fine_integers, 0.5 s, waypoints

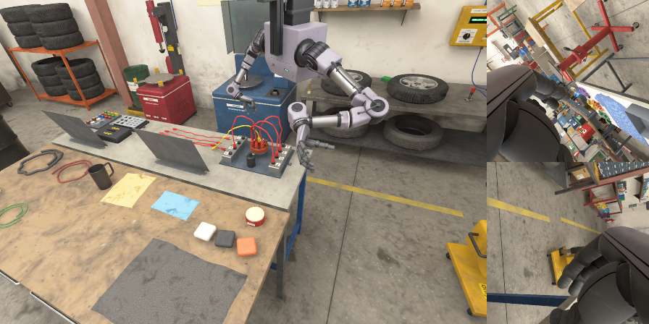R 53 -402 135, 15 57 -80, -95 30 3, 23, tips 15 27 124, 22 65 126, 5 66 126, -11 40 66, -27 38 60. L 318 585 445, -25 95 -18, -93 -19 30, 96, tips 15 12 123, 26 -105 124, 5 -106 125, -16 -106 122, -40 -102 103. Base. Camera 885 1111 1019, -34 -71 -61, -87 49 -8
5265,-40223,13521,-15271,21007,5406,2334,1472,2748,12415,2210,6543,12560,500,6621,12562,-1129,3990,6575,-2707,3775,5964,31826,58529,44546,-13950,14749,14883,9600,1504,1198,12309,2592,-10544,12443,500,-10621,12530,-1612,-10638,12167,-3973,-10204,10317,0,0,0

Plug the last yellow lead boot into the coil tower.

5307,-40242,13533,-15272,21002,5398,2304,1469,2714,12405,2173,6551,12557,500,6627,12558,-1135,3989,6585,-2718,3748,5922,31815,58529,44563,-13949,14746,14888,9600,1500,1196,12309,2592,-10542,12444,500,-10618,12530,-1612,-10638,12166,-3972,-10202,10318,-160,-2896,2298
